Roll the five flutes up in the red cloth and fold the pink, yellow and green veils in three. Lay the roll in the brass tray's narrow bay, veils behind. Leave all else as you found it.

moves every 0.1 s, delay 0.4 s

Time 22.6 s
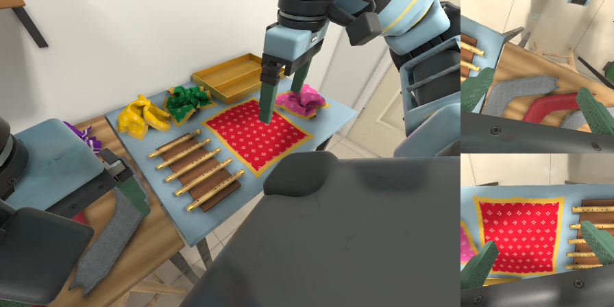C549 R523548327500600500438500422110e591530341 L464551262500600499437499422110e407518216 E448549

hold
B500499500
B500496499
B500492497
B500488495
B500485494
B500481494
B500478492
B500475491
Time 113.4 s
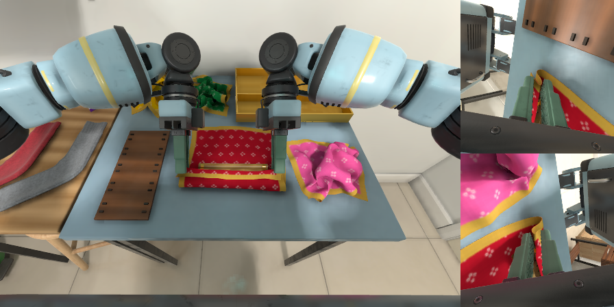C555 R523579298500564424499424436011e585538292 L476581297500564423501577564011e414539294 E500554

R500500501500500500504 L500500501500500500504
R500499501
R500499501 L501499501
R500499502 L501498502e502494501
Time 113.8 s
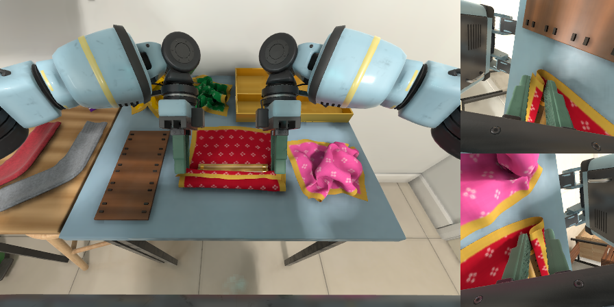C555 R523579298500564424499424436020e585538292 L476581297500564423500577564020e414539294 E500554

R500498504501500500500 L500497503501500500500e501490501
R500496505503500500500e499490501 L500496505503500500500e502489501
R500494507504500500500e499486501 L500495507504500500500e502489501
R500493509505500500500e498485501 L500494509505500500500e502490501
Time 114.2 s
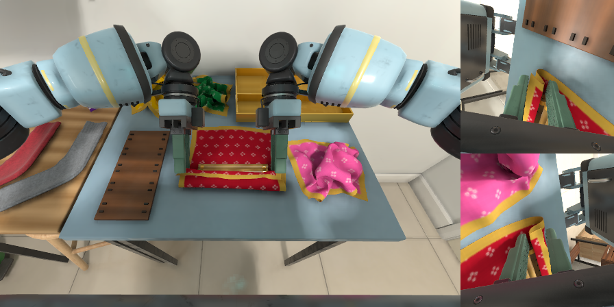C555 R523579299500564424499424436024e585538292 L476581298500564423500577564024e414538294 E500554

R500494510505500500500e498487501 L500493510505500500500e503491501
R499493510505500500500 L500493510505500500500
R500494509505500500500 L500494509505500500500
R500495507504500500500 L500495507504500500500
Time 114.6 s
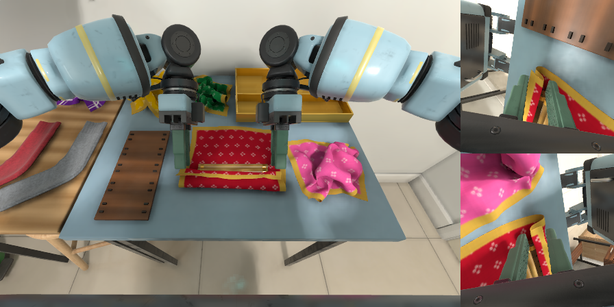C555 R523577301500567426499426433024e584535293 L476579300500567425501575567024e415534294 E500554

R500496505503500500500 L500496505503500500500
R500498503
L500499501
hold
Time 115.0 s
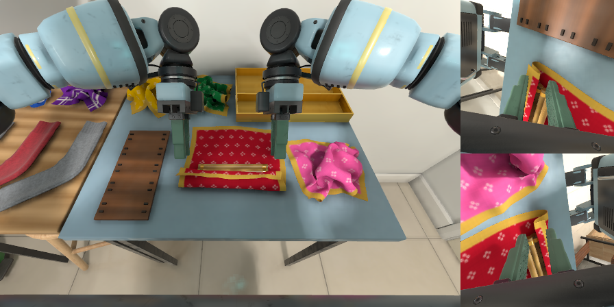C555 R523575305500572431499431428024e583530293 L476576304500572431501569572024e416530294 E500554

hold
R500498497504500500500 L501498497504500500500
R499496495508500500500 L502496495509500500500
R498494493512500500500 L502494493513500500500
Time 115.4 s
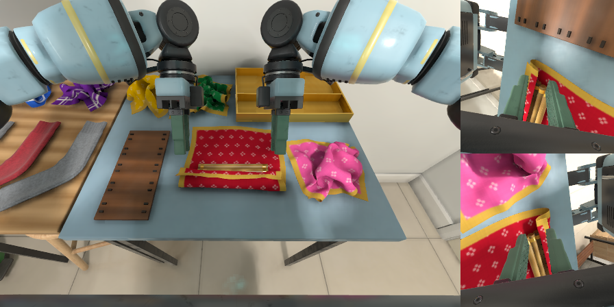C555 R523573306500574433499433426024e583529293 L476575306500574432501568574024e416529294 E500554

R497494492514501500500 L502494492515500501500
R497494492516501500500e515481493 L503494491516500501500
R498494492517500500500 L504495491517500500500
R497495491517500501500 L504495491518500499500e489481493
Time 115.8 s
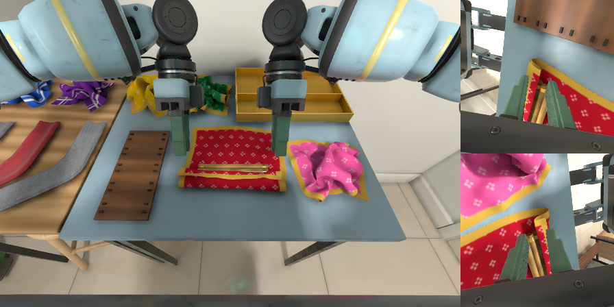C555 R523573305500579439499439421024e585528292 L476574304500579439501561579024e414528294 E500554

R497496492517500501500 L504496492518500500500
R497497493517500500500 L503498493517500500500
R497499493517500500500 L503499494516500500500
R496501493517500500500 L504500494517500500500
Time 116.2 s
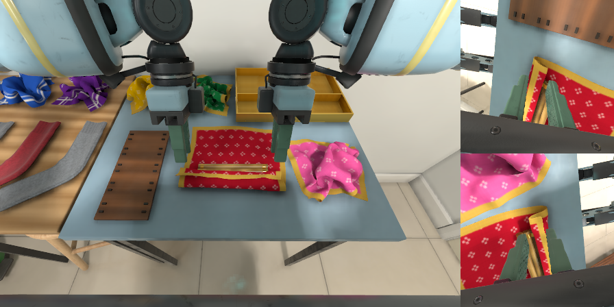C555 R522570302500592460499460408024e591520289 L478571300499592461501539592024e408521291 E500554

R496502494517500500500e504487495 L505502495518500500500
R496503494518500500500e500487496 L504504495518500500500
R496503494518500500500e499489497 L504504495518500500500
R496504494517500500500e497489498 L505504495517500500500
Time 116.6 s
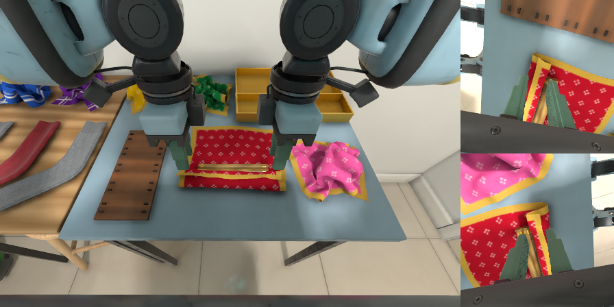C555 R520569298500599489499489401024e596514286 L479570297499599489501511599024e404514288 E500554

R496506495516500500500 L505505496516500500500
R496505497514500500500 L504506497514500500500
R498506497512500500500 L503505498512500500500
R499506498509500500500 L501505499509500500500
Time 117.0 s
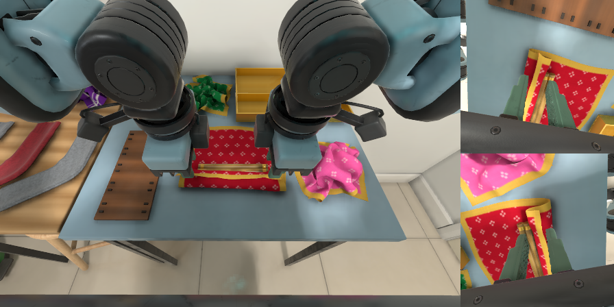C555 R518570296500599513498513401024e596510285 L481572295500599513501487599024e404510287 E500554

R499505499506500500500 L501506500507500500500
R500506501505500500500 L501507501505500500500
R501508501504500500500 L500507501504500500500
R500508502504500500500 L500507501504500500500
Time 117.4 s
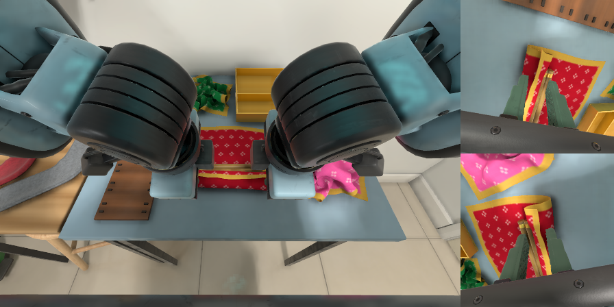C555 R517573295500595532499532405024e594507285 L483574294500595533501467595024e407508288 E500554

R500507502503500500500 L500507502503500500500
R500506501502500500500 L499506502502500500500
R500505501 L499504502
R500503501501500500500 L500502501501500500500e501498500
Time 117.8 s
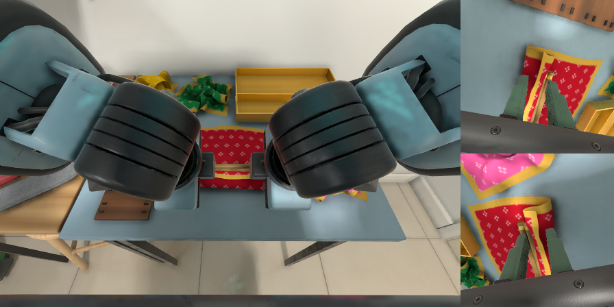C555 R517576295500592539498539408024e592508286 L483577294500592540501460592024e409509288 E500554

hold
R500500500
hold
hold
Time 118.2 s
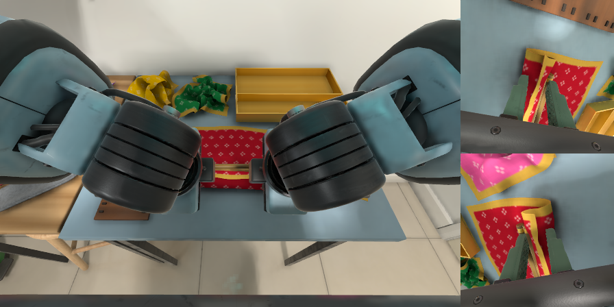C555 R517578296500591542499542409024e591510287 L483579295500591542501458591024e410510289 E500554

R500500501 L500500501
R500500502 L500500502
R500500503 L499500503
R500500504 L499500504
R500499504 L500500505
R500499504500499499500 L500500505
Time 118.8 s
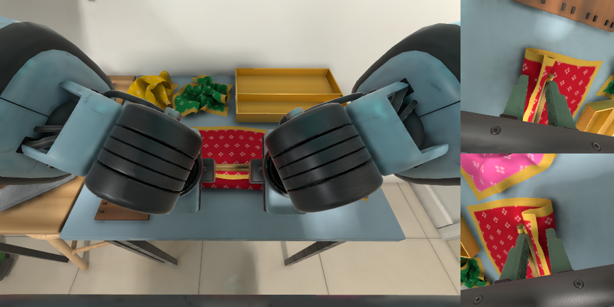C555 R517579296500591542498542409024e591510287 L483580295500590543501457590024e410510289 E500554

R499499504 L500500504499499500500
R499499504 L500499503
R500499504499500500500 L500498503499500500500
R501498503498500500500 L500498503
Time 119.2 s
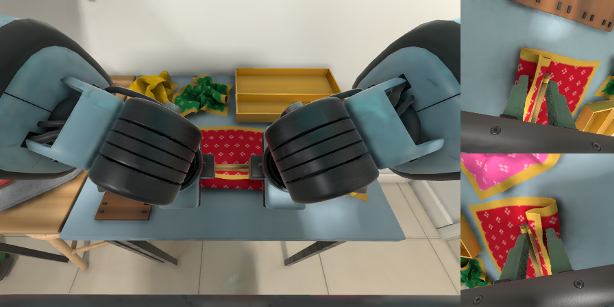C555 R517578298500591542499542409024e592510287 L483580297500590543501457590024e409510289 E500554

R500498503498500500500 L500498503498500500500
R500498503498500501500 L500498504497500500500
R500499504498500501500 L500498504497500500500
R500499504497500500500 L501498504497500500500
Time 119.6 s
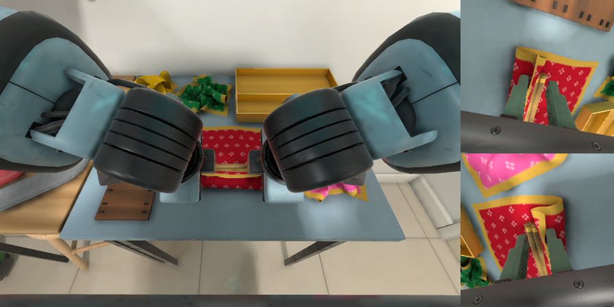C555 R517578299501591541500541409024e592510287 L483579299500591541501459591024e409510289 E500554

R500499504496500500500 L500499504496500500500
R500499505495500500500e500499499 L500500505496500499500
R500500505495500500500e500498499 L500500505496500499500
R499500506495500500500 L500500505495500500500
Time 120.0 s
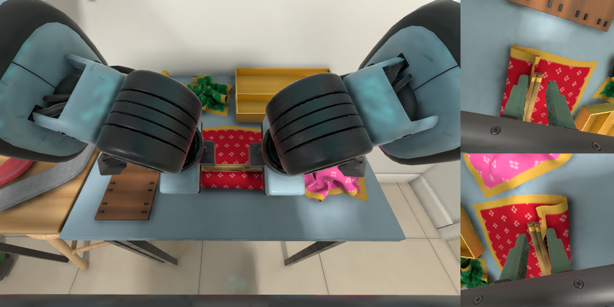C555 R517577301500592538499538408024e593510286 L483578300500593538501462593024e408510288 E500554

R500500506495500500500 L500500505495500500500
R500501505495500500500 L500501506495500500500
R500502505495500500500 L500502505495500500500
R500502505496500500500 L500502505495500500500
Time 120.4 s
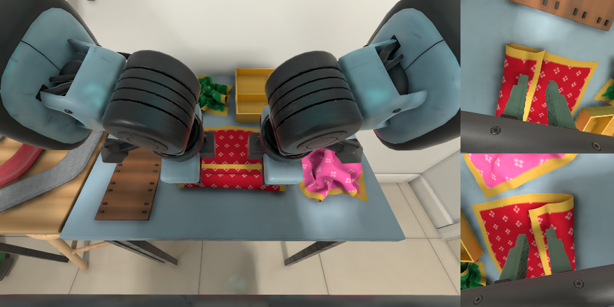C555 R517577303500595532499532405024e593510286 L483578302500595532500468595024e407511288 E500554

R500502504496500500500 L500502504496500500500
R500501504497500500500 L500502502497500500500
R500501502 L500501501
hold
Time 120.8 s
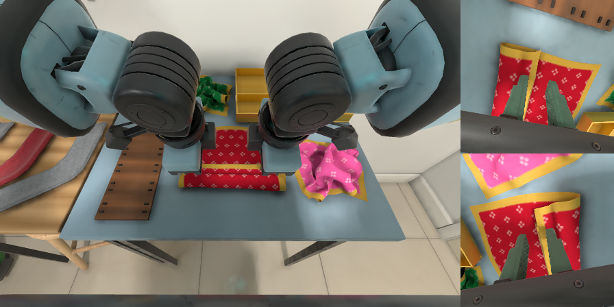C555 R517578305500597524499524403024e594512286 L483579305500597524500476597024e406513289 E500554

hold
hold
R501496502498500500500 L500496502498501500500
R501492504497500500500 L499492505497501500500
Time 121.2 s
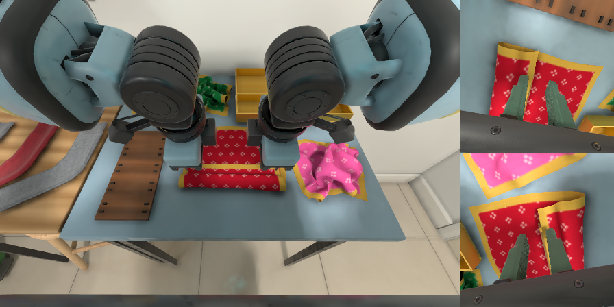C555 R517578306500598521499521402024e594512287 L483579305500598521500479598024e406514289 E500554

R502491507496500500500 L498491508496500500500e498495498
R504492511495500500503 L498493511495500500503
R507496516494501500500 L498497517494500500500
R509500522493500500500 L497501523493500500500
R513504529492500500500 L495503531492500500500
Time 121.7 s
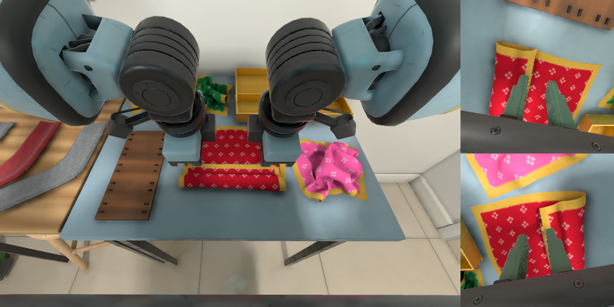C555 R517577307500598518499518402024e594512286 L483578306500598519501481598024e406513289 E500554

R515505532492500500505e498509503 L495504536492500500505
R513506528494500500500e496505503 L496506531494500500500
R509507521497500500500 L497507524496500500500e509505504
R505509514499501500500 L498509516
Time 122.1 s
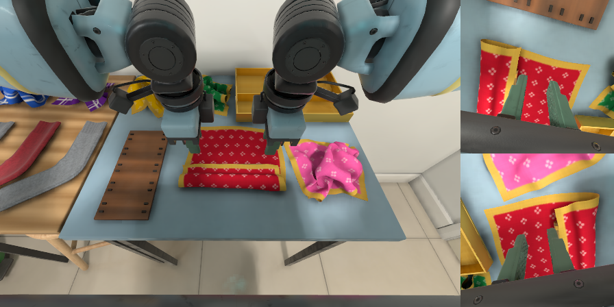C555 R520574314500600510499510400027e595514287 L481576313500600510501490600027e407514289 E500554

R502510510 L499510511
R502512507500502500500 L499513507500500500500
R501512505 L499512506
R501511504500502500500 L500510504
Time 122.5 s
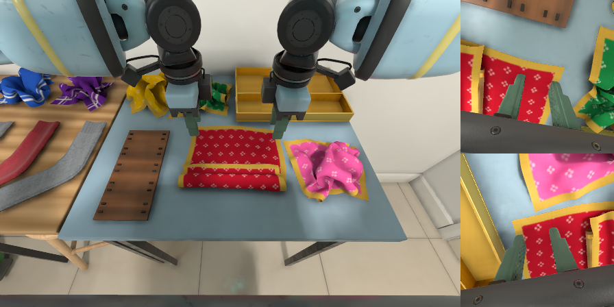C555 R525577325500600500499500400032e594516287 L480578326500600500501500600032e411517291 E500554

R500508502 L500508503500500500500
R500504501
hold
L500500500
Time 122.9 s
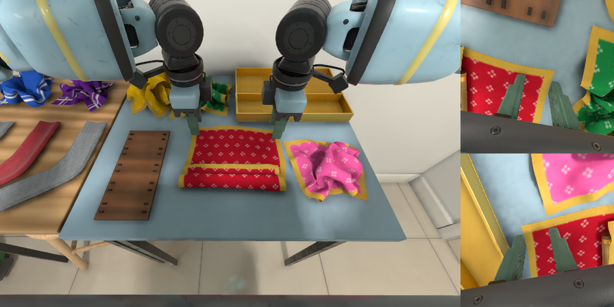C555 R526582329500600499497499400032e593520288 L479583330500600499501501600032e413520292 E500554

hold
hold
R501501499 L500501500
R501502499
R500503499 L500502499
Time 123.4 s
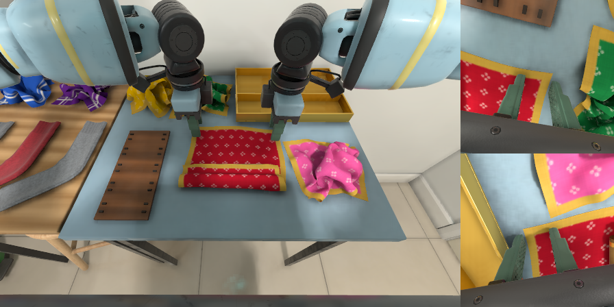C555 R526584329500600499496499400032e593521289 L479585331500600499501501600032e413522293 E500554

R500503500501501500500 L500503499
R500502499 L499503499
R501502499
R500501500
hold
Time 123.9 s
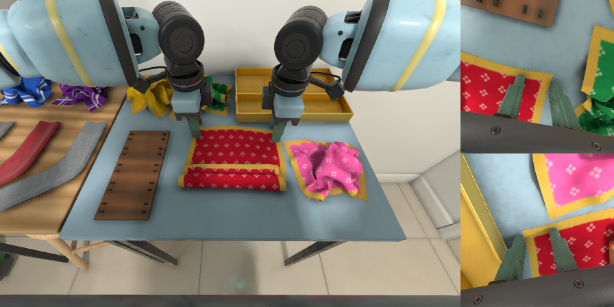C555 R527585329500600500496500400032e593521289 L479586331500600499501501600032e413522293 E500554

hold
R500501500 L500501500
R500502500 L500502500
R500503500 L500503500
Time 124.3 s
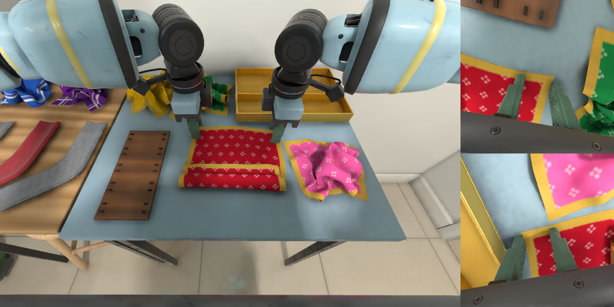C555 R527585329500600500495500400032e593521289 L479587331500600499501501600032e413522293 E500554

L500504500
R500504500 L500504500
L500505500
hold
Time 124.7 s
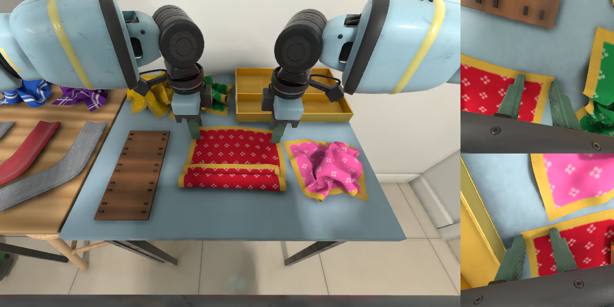C555 R527585329500600501495501400032e593521289 L479587331500600499501501600032e413523293 E500554

hold
R500504500500500500496 L500505500499500500496
R500504499499500500500 L500504499
R500504498499500500495 L500504498500500500493
L500504498
R500504497500500500496 L500504497499500500496
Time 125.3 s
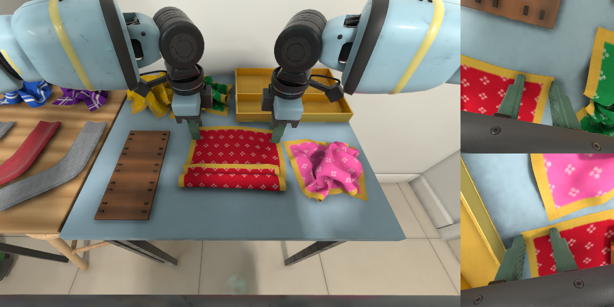C555 R527586329500600501495501400032e593522289 L479588331500600499501501600032e413523293 E500554

R501504497 L500504497
R501504497499500500496 L500504497500500500495
R500504497 L499504497
R500504498499500499497 L499504498
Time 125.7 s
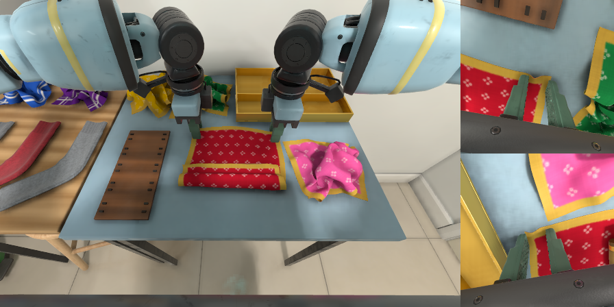C555 R527585329500600500495500400024e593522289 L479587330500600500501500600024e412523293 E500554

R501504498 L499504498499500500500
R501504499
hold
hold
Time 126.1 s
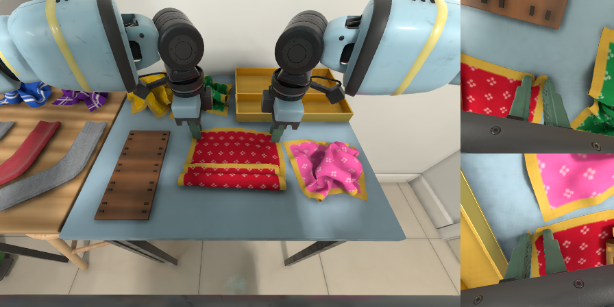C555 R526586327500600500495500400014e594522289 L479587329500600500501500600016e412523293 E500554

R501504499500500500493 L499504499499500500492
R501503497500500500493 L499503498499500500492
R501503496 L499503497500500500492
R501503498499500500495
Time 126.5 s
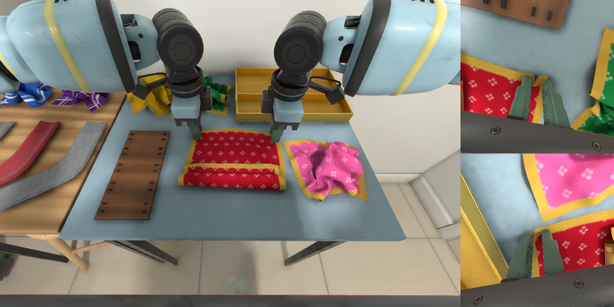C555 R526586327500600500495500400014e594522289 L479587329500600499501501600016e412523293 E500554

R501503499
L499502499499500501495
hold
hold
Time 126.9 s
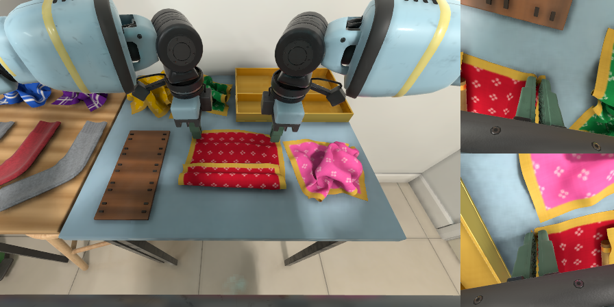C555 R526585326500600500495500400002e594522288 L479587328501600499501501600006e411523292 E500554

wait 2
R501501499500499499500 L498500500
R501499499 L498497499
R500495499500498499500 L498494498501499500500
R500492499 L498491497
R499491499 L499489496501500501500
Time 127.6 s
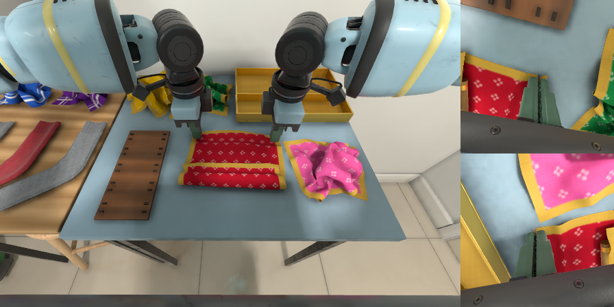C555 R526585326500600500495500400002e594522288 L479587328500600499501501600002e411523292 E500554

R499490498 L499488496501500501500
R500488495501500500500 L499486495502500501500
R500486493502500500500 L499485493502500500500
R500486492503500500500 L499485491502500500500
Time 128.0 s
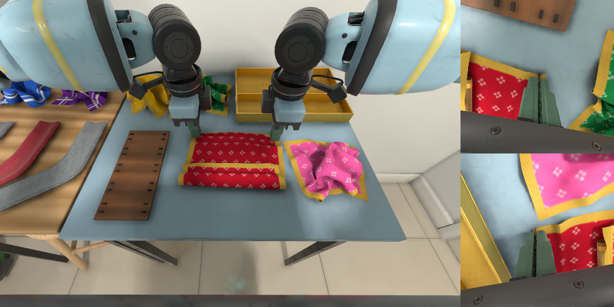C555 R526584326500600500497500400002e594521288 L479585327501600500501500600002e410522292 E500554

R500487491503500499500 L498486491502500500500
R500488490503500499500 L499486490503500500500e495487496
R500488489503500500500 L499487488503500500500
R500489488503500500500e506488494 L499487486503500501500
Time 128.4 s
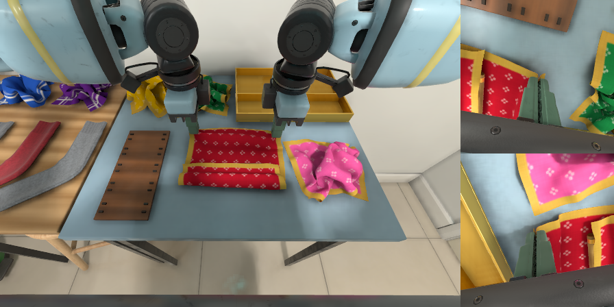C555 R526578324500600502497502400002e595518287 L479579324500600502501498600002e409518291 E500554

R500490488503500500500e505490495 L499489486504500501500
R500492487504500500500e505491495 L499491486504500500500
R500494486504500500500e504494496 L499493485503500500500
R500496485503500499500e505495496 L499495483503500500500
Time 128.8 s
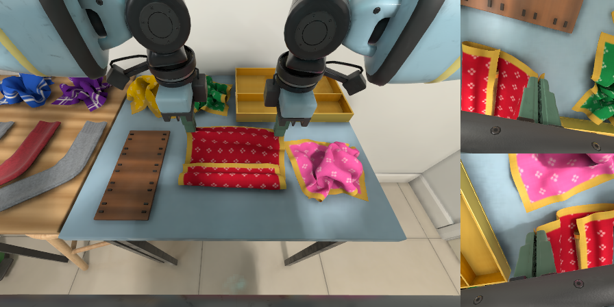C555 R526573319501600506497506400002e597515286 L478573320500600507501493600002e406514289 E500554

R500496484503500499500 L499496483503500500500
R500497484503500500500 L499497483504500501500
R500498484504500500500 L499498483504500501500
R500501484504500500500 L499501482504500500500
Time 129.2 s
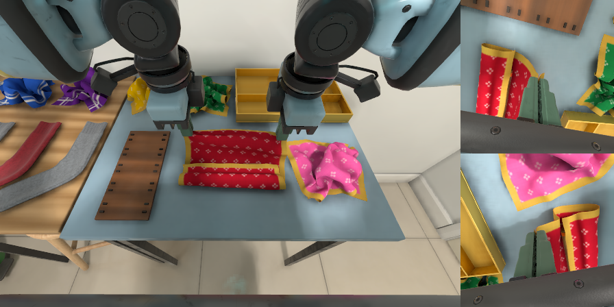C555 R525570314500599512497512401002e599511284 L478569314500599512501488599002e403511287 E500554

R499502484504500500500 L499503482504500500500
R500504484504500500500 L499505483504500500500
R500505485505500499500 L499506484505500500500
R500507486505500499500 L499507484505500501500e501494499
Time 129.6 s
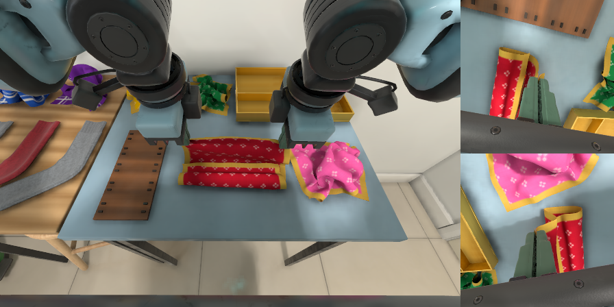C555 R525567307501598518497518402002e601508282 L478567306500598518501482598002e401508285 E500554

R500508487505500500500 L499509485505500501500
R500510487505500500500 L499511486505500500500
R500512488504500500500 L499513487505500500500
R499511491504500500500 L499512490504500500500
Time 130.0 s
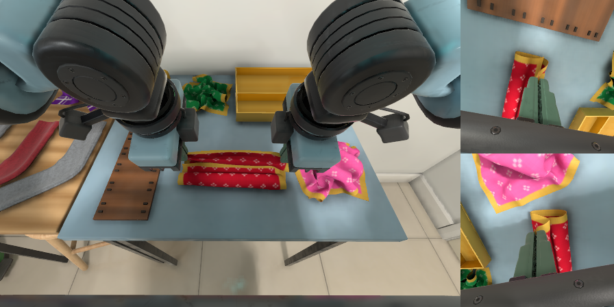C555 R525569300501597524497524403002e602508281 L478569299501597525501475597002e400508284 E500554

R500510493504500500500 L499511493503500500500
R500509495503500499500e494500503 L499510495503500501500
R500508496502500499500e494498502 L499509496503500501500
R500506498e497501502 L499507497
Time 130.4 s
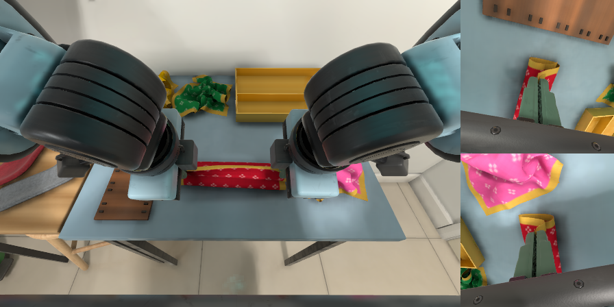C555 R524574294500595532497532405002e601509282 L477574292501594533501467594002e402508285 E500554

R500504499501500500500 L499505498501500500500
R500502499
L499501500
hold
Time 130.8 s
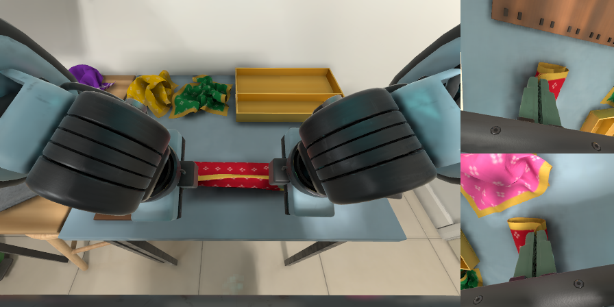C555 R524577292501593536498536407002e599509283 L477577290501593537501463593002e403509286 E500554

hold
R500502499 L500502499
R500503498 L500504498
R500504497 L501505498499500501500
R499504497 L501505498
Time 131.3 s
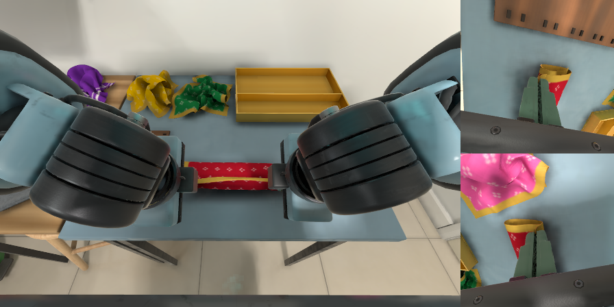C555 R524578292501593537498537407002e598510284 L477579289501593537501463593002e403510286 E500554

R499504497499500501500 L501505498499500501500
R500504498 L500505498499500500500
R500504499 L500504498499500500500
R500504498499500500500 L500504499499500500500
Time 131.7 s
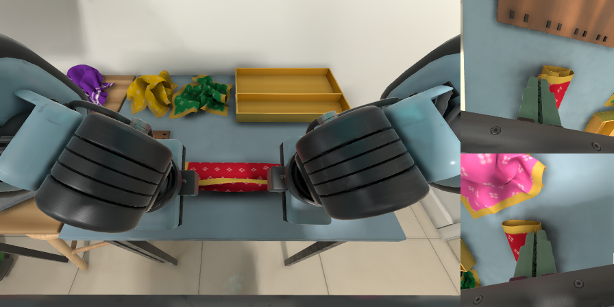C555 R524579291501593537498537407002e598510284 L477580289500593537501463593002e404511287 E500554

R500503498 L500505499
R500503499 L500505499499500500500
R500503499 L500503499
R500502499499500500500 L500502500
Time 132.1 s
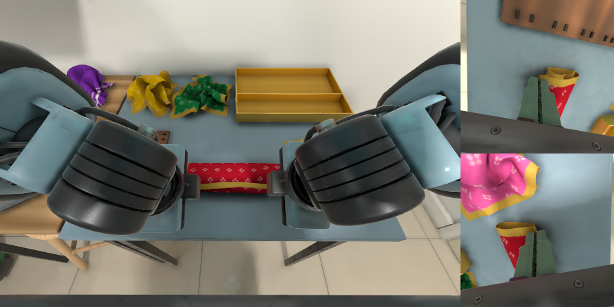C555 R523582290500593536497536407002e598512285 L477583288500594535501465594002e405512288 E500554

R500501500
L500501500
hold
hold
